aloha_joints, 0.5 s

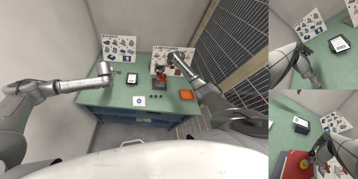R joints 36 40 -22 74 70 -67 -36, 724 -345 138, -1 0 -100, 65 76 0, 15, tips 15 30 134, 17 74 136, 7 48 73, -11 44 64. L joints 59 42 -77 112 28 -79 88, 643 81 209, 0 0 -100, -100 0 0, 104, tips 9 10 133, 25 -112 135, 6 -113 135, -11 -113 131. Torso joints 868. Base. Camera 129 -13 756, 57 -9 -82, -16 -99 0
[1.028, 0.726, -1.337, 1.948, 0.497, -1.379, 1.534, 1.00, 0.009, 0.010, 0.133, 0.025, -0.112, 0.135, 0.006, -0.113, 0.135, -0.011, -0.113, 0.131, 0.637, 0.701, -0.382, 1.296, 1.214, -1.177, -0.630, 0.14, 0.015, 0.030, 0.134, 0.017, 0.074, 0.136, 0.007, 0.048, 0.073, -0.011, 0.044, 0.064, 0.868, 0.000, 0.000, 0.000]

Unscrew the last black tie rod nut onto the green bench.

[1.028, 0.726, -1.337, 1.948, 0.497, -1.379, 1.534, 1.00, 0.009, 0.010, 0.133, 0.025, -0.112, 0.135, 0.006, -0.113, 0.135, -0.011, -0.113, 0.131, 0.639, 0.699, -0.382, 1.297, 1.213, -1.178, -0.627, 0.16, 0.014, 0.028, 0.134, 0.017, 0.075, 0.136, 0.007, 0.047, 0.079, -0.011, 0.044, 0.071, 0.868, 0.000, 0.000, 0.000]
